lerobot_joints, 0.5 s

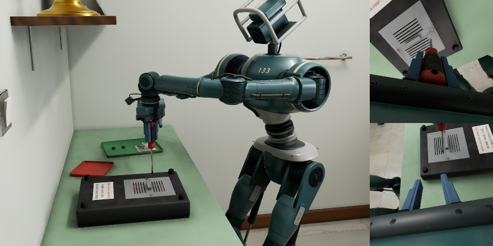R joints 34 65 -30 109 -72 66 -49, 447 -218 230, 20 74 -64, 97 -25 2, 36. L joints 92 -6 -88 50 -90 93 -8, 540 -61 229, 0 0 -100, -90 -44 0, 31. Torso joints 414. Base. Camera 1179 1267 659, -49 -83 -25, -86 51 -1
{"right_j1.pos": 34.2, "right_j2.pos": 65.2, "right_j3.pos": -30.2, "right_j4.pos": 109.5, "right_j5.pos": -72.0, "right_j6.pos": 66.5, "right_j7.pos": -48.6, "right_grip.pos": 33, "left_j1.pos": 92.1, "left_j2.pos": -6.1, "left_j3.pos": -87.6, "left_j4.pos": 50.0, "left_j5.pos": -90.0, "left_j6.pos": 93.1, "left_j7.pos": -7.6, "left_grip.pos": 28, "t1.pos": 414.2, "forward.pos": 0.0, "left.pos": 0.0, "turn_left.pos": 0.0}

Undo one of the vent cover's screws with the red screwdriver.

{"right_j1.pos": 34.2, "right_j2.pos": 65.3, "right_j3.pos": -30.1, "right_j4.pos": 109.5, "right_j5.pos": -71.9, "right_j6.pos": 66.4, "right_j7.pos": -48.6, "right_grip.pos": 33, "left_j1.pos": 92.0, "left_j2.pos": -10.2, "left_j3.pos": -88.3, "left_j4.pos": 43.7, "left_j5.pos": -90.3, "left_j6.pos": 92.4, "left_j7.pos": -71.9, "left_grip.pos": 0, "t1.pos": 414.2, "forward.pos": 0.0, "left.pos": 0.0, "turn_left.pos": 0.0}
